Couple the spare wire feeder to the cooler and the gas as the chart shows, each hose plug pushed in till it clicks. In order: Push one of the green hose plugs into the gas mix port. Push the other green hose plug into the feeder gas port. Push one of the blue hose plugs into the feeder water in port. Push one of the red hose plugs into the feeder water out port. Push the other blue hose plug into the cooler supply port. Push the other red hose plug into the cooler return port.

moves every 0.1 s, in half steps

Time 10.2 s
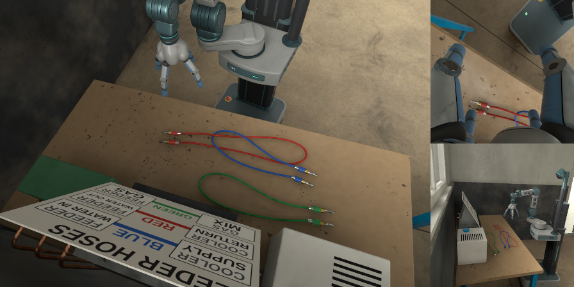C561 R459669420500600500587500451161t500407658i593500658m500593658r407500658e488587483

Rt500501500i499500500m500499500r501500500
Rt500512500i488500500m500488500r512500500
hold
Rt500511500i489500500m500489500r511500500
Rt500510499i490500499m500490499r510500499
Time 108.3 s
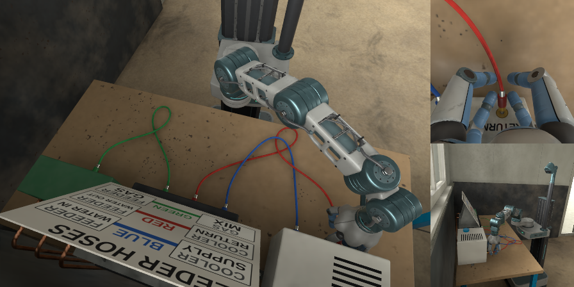C561 R581689282499600496545497411033t500475658i524500657m500527658r475500658e544617345

R506508521485500506500t500506498i491500497m500490496r510500496
R506508517486500505500t500512494i481500491m500476490r522500490
R505504514490500503500t500502500i497500500m500495500r505500500
Rm500505502r497500503
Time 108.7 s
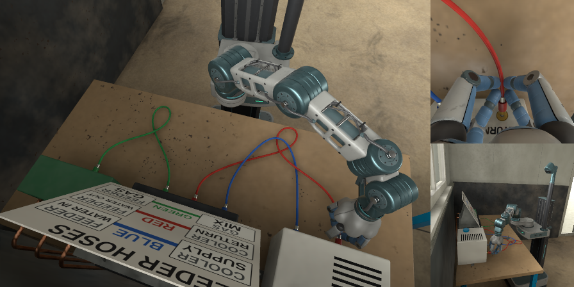C561 R581690284496599487545490411017t500484656i516500656m500519656r484500655e544614351

R500500504t500500501i497500499m500497498r502500499
R500502498t500510494i482500490m500480490r517500491
R499500492t500518489i471500481m500467481r530500481
R495498488t500518489i471500481m500468481r528500482
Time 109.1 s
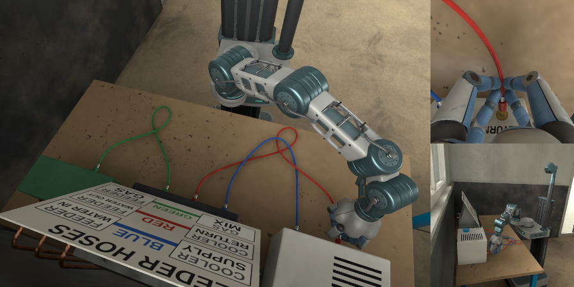C561 R581690284496599487545490411013t500486655i514500655m500518656r486500655e544614350

R492498485t500518490i471500481r528500482
R490500479
R487500475498502500500i473500482
R483500470t500516490m500471482r526500483
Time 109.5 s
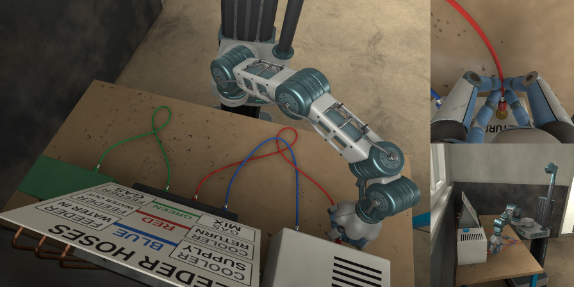C561 R581690282495599488546491412012t500486655i514500655m500517656r486500655e545615349

R483500468t500515491i474500483m500472483
R485500475r525500484
Rm500473483
Ri474500484
Ri475500484
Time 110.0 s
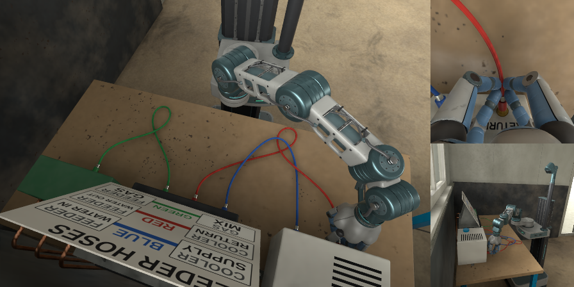C561 R580690281495599488546491412012t500486655i514500655m500517656r486500655e545616348

hold
R493500487t500511493i479500487m500477486r520500487
R496500496t500495499i499500497m500496496r501500497
R501494508t500478502i522500502m500519501r478500502
R508486521t500471503i530500503m500527502r473500503
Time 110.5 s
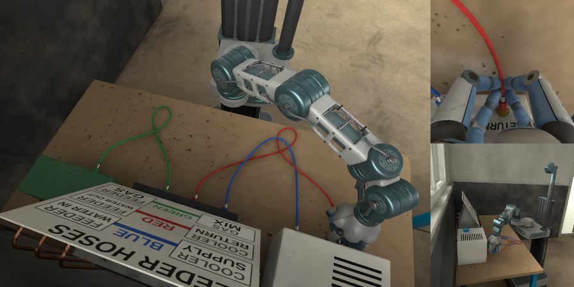C561 R580690281495599487545490411020t500481654i517500654m500521655r483500654e545614349

R515468533t500470503i532500503m500528502r467500503
R516450535t500484501i518500501m500517501r482500501
R514436535t500495500i506500500m500506500r492500500
R514426541t500501500r499500500
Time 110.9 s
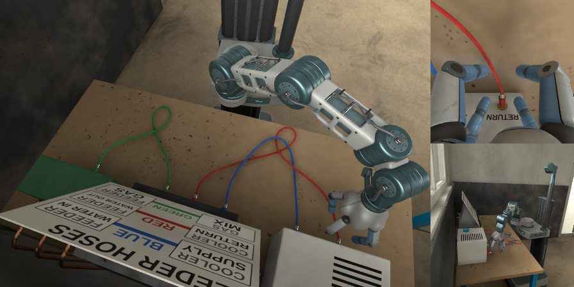C561 R583681288496599486544490411074t500453657i546500657m500546657r454500657e544608354

R517422548t500502500m500499500r501500500
R518420554m500499500
R516426553m500499500
R515438547
